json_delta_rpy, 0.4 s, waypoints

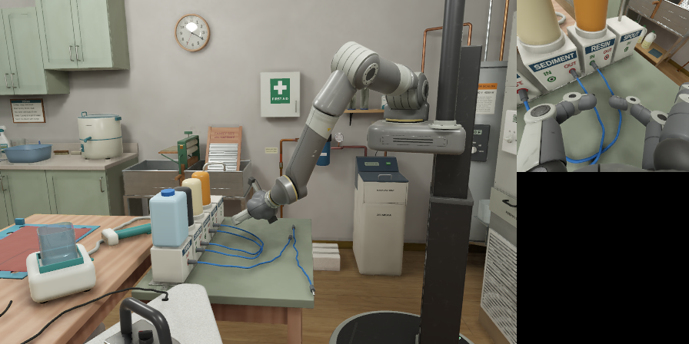R 565 262 823, 77 -32 -56, -34 -94 6, 18, tips 0 -22 158, 30 125 157, 0 20 160, -30 123 159. Camera -16 1428 1276, 40 -89 -21, -92 -40 -2

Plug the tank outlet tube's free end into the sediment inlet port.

{"arm": {"position": {"x": -68.2, "y": -27.1, "z": -1.6}, "rotation": {"roll": -0.8, "pitch": 2.3, "yaw": -25.3}, "thumb": {"thumb_x": 0.0, "thumb_y": 0.1, "thumb_z": 0.1}, "index": {"index_x": 0.0, "index_y": -0.7, "index_z": 0.0}, "middle": {"middle_x": 0.0, "middle_y": 0.6, "middle_z": -0.1}, "ring": {"ring_x": 0.0, "ring_y": 2.5, "ring_z": -2.4}}}
